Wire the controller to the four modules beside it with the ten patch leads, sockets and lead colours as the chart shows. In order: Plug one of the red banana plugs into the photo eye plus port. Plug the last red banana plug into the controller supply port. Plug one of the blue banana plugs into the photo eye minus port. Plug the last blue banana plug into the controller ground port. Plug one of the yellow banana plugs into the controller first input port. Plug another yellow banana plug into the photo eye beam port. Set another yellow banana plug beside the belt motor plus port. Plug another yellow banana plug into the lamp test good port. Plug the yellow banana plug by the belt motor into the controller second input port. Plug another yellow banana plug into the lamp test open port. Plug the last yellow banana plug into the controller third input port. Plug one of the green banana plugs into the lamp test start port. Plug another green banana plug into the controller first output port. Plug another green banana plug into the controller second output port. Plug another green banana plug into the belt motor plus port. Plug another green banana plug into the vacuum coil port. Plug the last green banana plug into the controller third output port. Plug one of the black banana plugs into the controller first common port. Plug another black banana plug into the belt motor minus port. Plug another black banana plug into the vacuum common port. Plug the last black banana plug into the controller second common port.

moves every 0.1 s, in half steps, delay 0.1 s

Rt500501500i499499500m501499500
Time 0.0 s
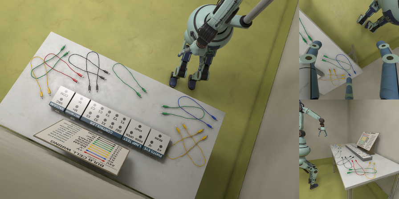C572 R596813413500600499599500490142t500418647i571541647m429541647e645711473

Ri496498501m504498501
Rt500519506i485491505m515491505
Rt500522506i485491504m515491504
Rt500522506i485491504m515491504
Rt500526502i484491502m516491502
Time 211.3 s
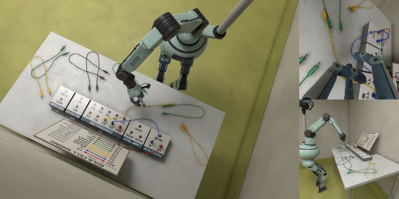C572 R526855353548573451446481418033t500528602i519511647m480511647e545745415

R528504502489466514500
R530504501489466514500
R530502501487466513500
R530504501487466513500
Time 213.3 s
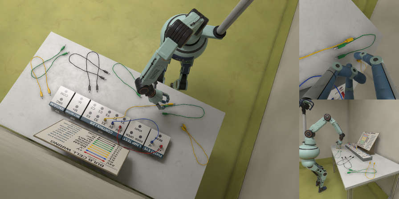C572 R560860356560579486567441455033t500528602i519511647m480511647e558743406

R533506501486464503500
R533506501486464503500
R533508501487464502500
R530512501487464502500
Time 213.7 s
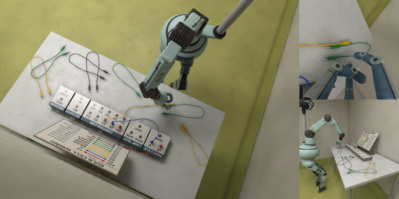C572 R567862357561579494578440482033t500528603i519511647m480511647e562744403

R527518501486466500500
R516530501493478499500
R506540500500490497500
R500528500
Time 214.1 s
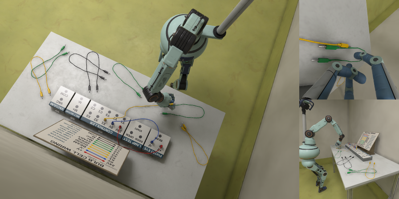C572 R572867357561579502579439502033t500528602i519511647m480511647e563747399

hold
hold
hold
R497522511500494500500
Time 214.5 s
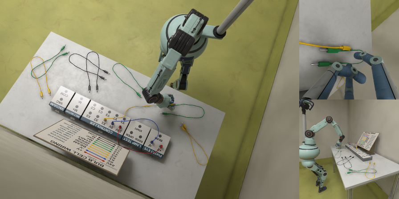C572 R572870357562579502579438503033t500528603i519511647m480511647e562750397

R493542521501490499500
R493542516
R497534506500498500500
R501520501
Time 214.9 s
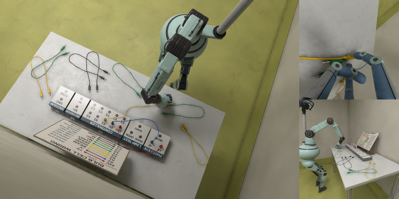C572 R571877360562578505578438506033t500528602i519511647m480511647e560755395

hold
hold
R500500500
Ri494496501m507496500
Ri487492494m513492494
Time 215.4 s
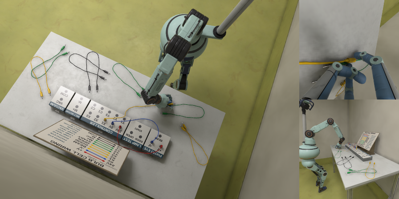C572 R571879361562578506578438506033t500528602i519511647m480511647e559757394

Ri487492493m513492493
Ri487492493m513492493
Ri487494492m513494492
Ri486496492m514495492
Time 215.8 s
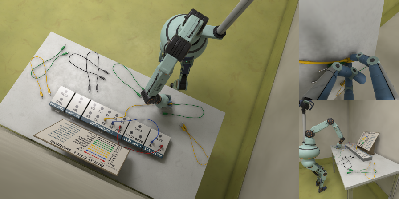C572 R571879361562578505578438506019t500528603i511505644m489505643e559756394

Rm514496492
hold
Rt500500497m514497492
Rt500499497
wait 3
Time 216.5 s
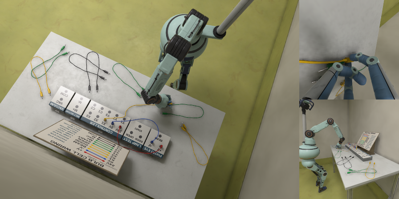C572 R571879361562578505578438506018t500527600i511503643m489504643e559756394

R499488499
R499472499
R500458500
R501450501
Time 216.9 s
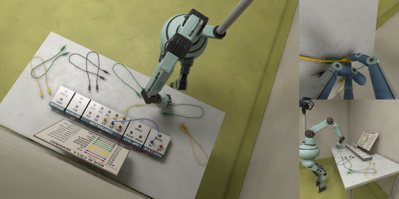C572 R571875360562578505578438506017t500527600i511503643m489503643e560754396

R500448500
R499454499
R499474499
R500492500
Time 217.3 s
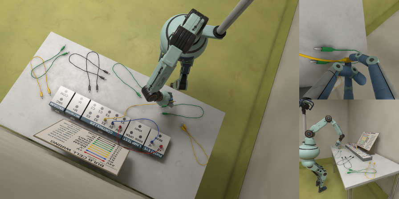C572 R571864360562579505578438506017t500527600i511502643m489503643e563747400

hold
hold
R483476495499498507500
R462450488496498516500
R449432484495496520500
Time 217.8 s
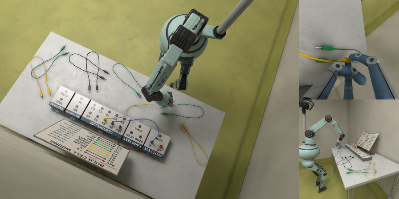C572 R569862360560580506579440507017t500527600i511502643m489503643e564745401

R442424482493496521500
R438420481493496524500
R438418478492494526500
R438418478490494527500
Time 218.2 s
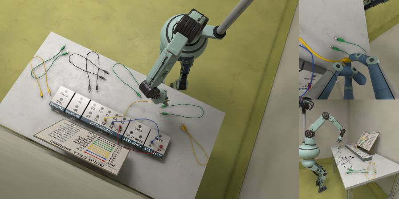C572 R556846356546589502588454512017t500527600i511502643m489503643e567736409

R439420480492496528500
R439420480492496528500
R438418478492494528500
R438418478492494531500
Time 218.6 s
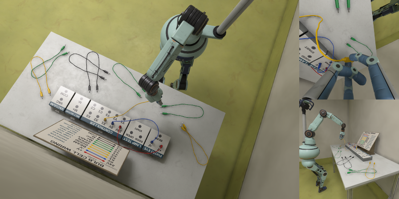C572 R542828351526596497595474518017t500527600i511502643m489503643e571729416

R438418478492494531500
R439418477490494530500
R445428477489494531500
R477472480490494533500
